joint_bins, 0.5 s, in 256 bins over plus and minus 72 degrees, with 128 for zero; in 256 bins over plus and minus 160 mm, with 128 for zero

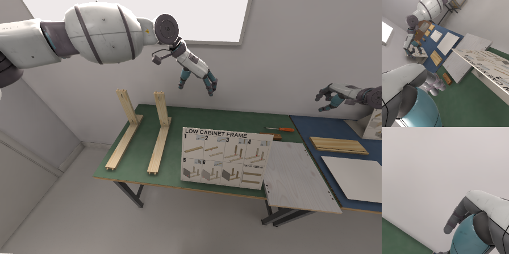R joints 26 61 1 91 58 -50 2, 729 -648 1116, 37 -3 -93, 93 -3 37, 24, tips 22 27 154, 22 88 155, 9 54 93. L joints 110 38 -96 98 -67 54 128, 684 0 1213, 29 -1 -96, 19 98 5, 119, tips 21 13 152, 33 -130 153, 9 -130 155. Torso joints 557. Base. Head 2 46. Camera 125 3 1538, 70 3 -72, 4 -100 0

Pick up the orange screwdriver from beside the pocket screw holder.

149 117 108 103 126 121 117 50 128 128 128 128 128 128 128 128 128 128 128 128 128 128 128 128 187 128 113 128 128 143 129 128 141 128 128 128 128 128 128 128
